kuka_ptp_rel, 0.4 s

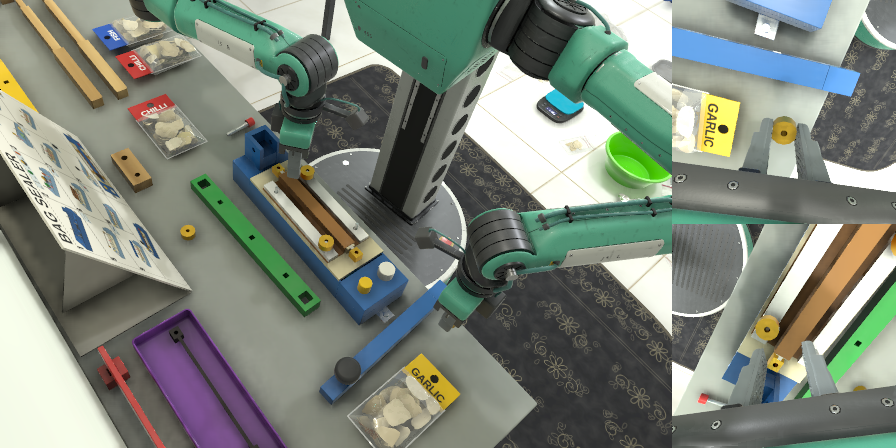R joints 82 11 -80 106 84 -100 149, 463 58 121, -1 0 -100, 82 57 -1, 36. L joints 102 78 -109 117 89 -83 129, 472 426 78, -1 0 -100, -100 -1 1, 23. Torso joints 537. Base. Camera 966 497 854, -50 -33 -80, -68 72 13

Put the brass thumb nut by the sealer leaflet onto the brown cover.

R: PTP_REL {A1 3.82, A2 2.85, A3 -1.64, A4 -10.16, A5 1.72, A6 2.07, A7 -53.20}
L: PTP_REL {A1 4.21, A2 -8.15, A3 4.66, A4 5.63, A5 6.36, A6 -5.28, A7 13.37}
L: GRIP(0.0)
SET_torso({t1 -4.5})
